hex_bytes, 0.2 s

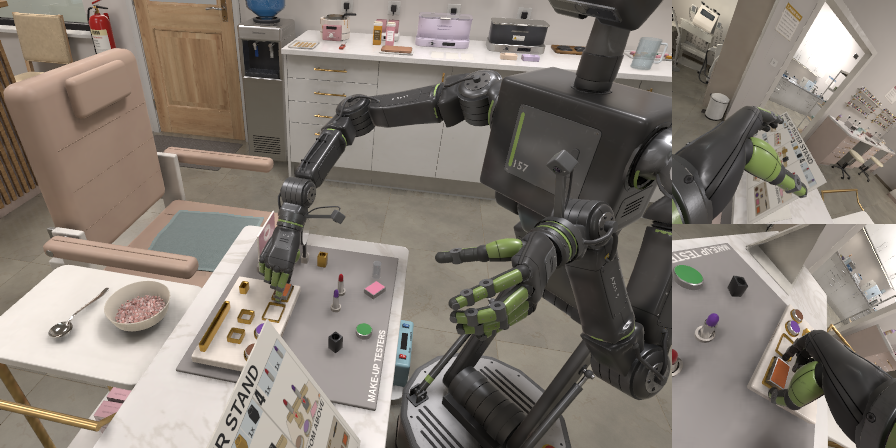R -108 690 762, -14 99 -3, -20 -6 -98, 32, tips 15 15 124, 15 79 126, 6 44 74, -10 40 65, -22 40 57. L 150 359 416, -96 29 2, 7 17 98, 96, tips 15 12 123, 21 -106 124, 4 -106 125, -13 -107 122, -28 -104 102. Base. Camera 738, 1 56 83, 100 -2 0

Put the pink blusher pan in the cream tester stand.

7F180877B800800800ABD80080080080080080080080080080080080080A7F281E800800800800800800000800800800800800800800800800800800800800800800800800800
